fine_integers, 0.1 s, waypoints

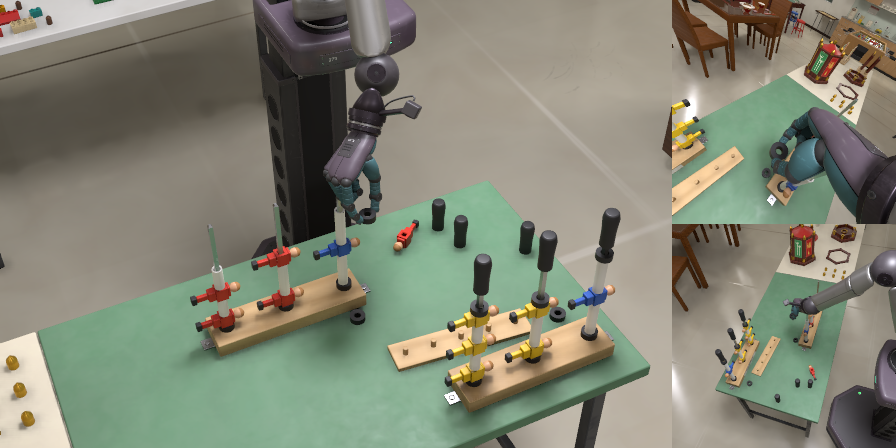R 583 -163 272, 30 10 -95, 34 -94 0, 14, tips 15 25 124, 16 64 125, 6 45 63, -10 42 56, -22 42 51. Base. Camera 1781 -709 1464, -68 28 -68, 41 91 -4
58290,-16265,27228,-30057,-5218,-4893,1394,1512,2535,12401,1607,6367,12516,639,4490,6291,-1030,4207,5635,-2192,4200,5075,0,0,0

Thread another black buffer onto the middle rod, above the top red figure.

52657,-24366,31892,-30051,-5270,-4822,28,1657,4211,11934,1781,4775,11951,640,4496,6288,-1051,4227,5625,-2125,4109,5121,-19,42,-1
